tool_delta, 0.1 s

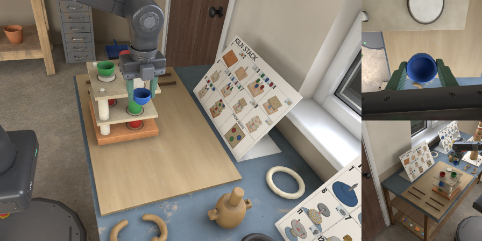R -50 476 631, 0 100 0, 91 0 42, 52. Base. Camera 724, 8 66 75, 99 -13 0

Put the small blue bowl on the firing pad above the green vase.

R549508483500501500494 B500500500
